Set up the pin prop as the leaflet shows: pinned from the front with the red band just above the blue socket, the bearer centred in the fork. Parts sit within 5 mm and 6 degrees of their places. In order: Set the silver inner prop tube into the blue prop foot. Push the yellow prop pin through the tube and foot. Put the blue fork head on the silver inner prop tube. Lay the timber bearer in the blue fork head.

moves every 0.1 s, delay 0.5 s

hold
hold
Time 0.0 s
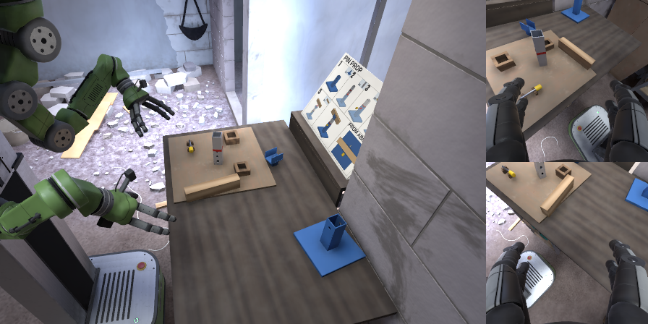C542 R438657376539581545582493443126t518426647i518574647m482574647r482426647e349645360 L421656479564565459455488411126t518574647i518426647m482426647r482574647e352640438

Re503505499
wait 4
B500502501
B500507504
B499516510
B499525516
B498533520
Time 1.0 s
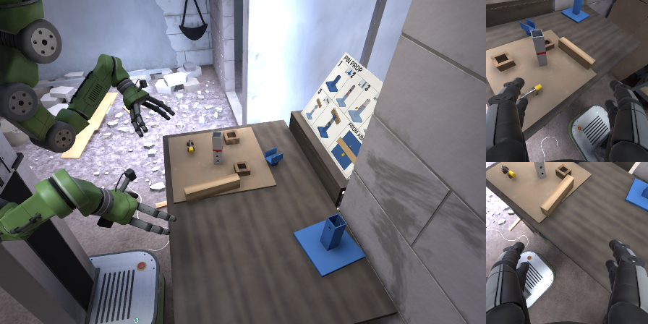C542 R438657376539581545582493443126t518426647i518574647m482574647r482426647e350647360 L421657479563565459455488411126t518574647i518426647m482426647r482574647e352640438

B498541525
B497547529
B496553532
B496557535
B496560538
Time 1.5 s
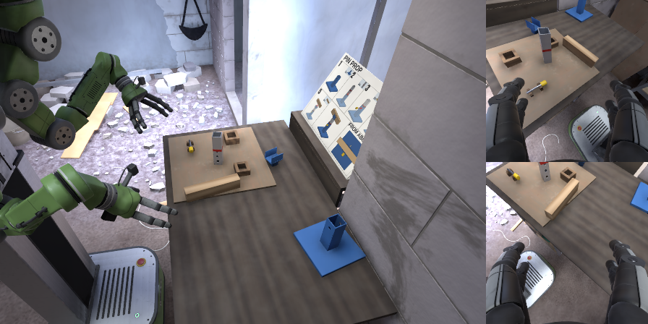C542 R438657386537580547584493446126t518426647i518574647m482574647r482426647e349647370 L417656488565566461458488410126t518574647i518426647m482426647r482574647e349640448

B495562539
B495563539
B496562538
B496560537
B496558535
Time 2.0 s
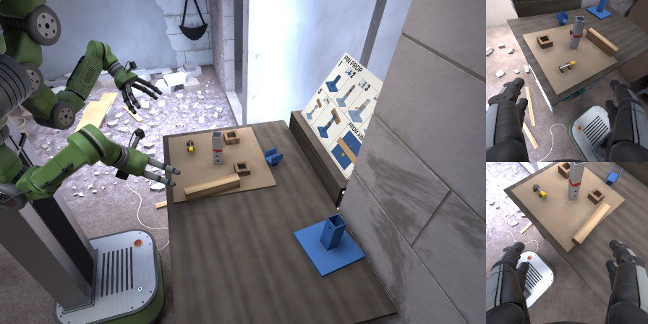C542 R432657420532580550589493455126t518426647i518574647m482574647r482426647e347647392 L401656520569566468468488406126t518574647i518426647m482426647r482574647e338640470

B496553533
B497548530
B498541525
B498533521
B499525516
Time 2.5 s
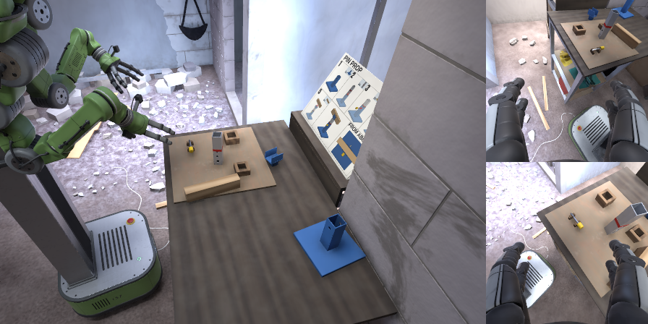C542 R417657470523581554595493470126t518426647i518574647m482574647r482426647e337647431 L370657563573565479484488402126t518574647i518426647m482426647r482574647e315640506

B499517510
B500508505
hold
hold
hold
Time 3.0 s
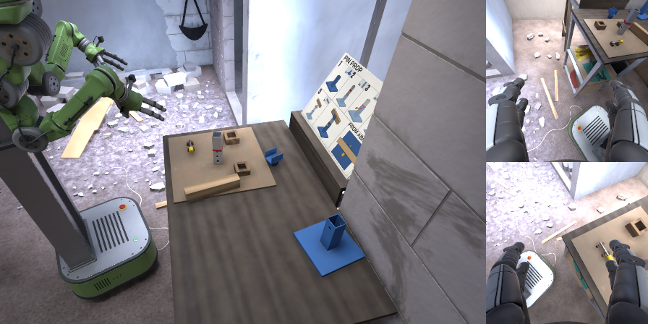C542 R405657498519581556597493479126t518426647i518574647m482574647r482426647e330647448 L350657586575565486493487401126t518574647i518426647m482426647r482574647e302640521

hold
hold
R502499500t500501500i500499500m500499500r500501500
R509500498t500507500i500494500m500494500r500506500
R519501495499500500500t500512500i500488500m500488500r500512500
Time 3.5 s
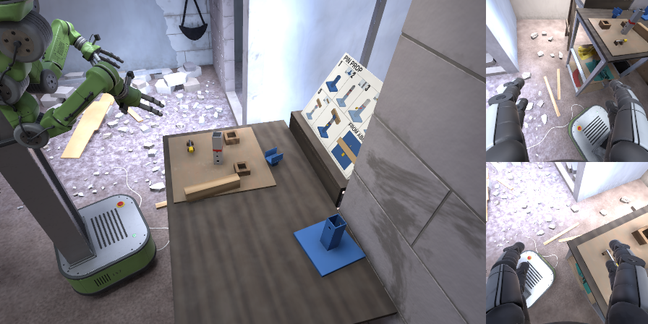C542 R403657502517580557598493480126t518426647i518574647m482574647r482426647e328647452 L346656590575565488495488401126t518574647i518426647m482426647r482574647e299640525

R529501493496500500500t500511500i500489500m500489500r500511500
R541501493492500500500t500509499i500490499m500490499r500511499
R551501492488501500500t500506500i500489500m500489500r500511500
R555500493483501499500t500505500i500489500m500489500r500511500
R555498494480501499500t500505500i500488500m500488500r500512500
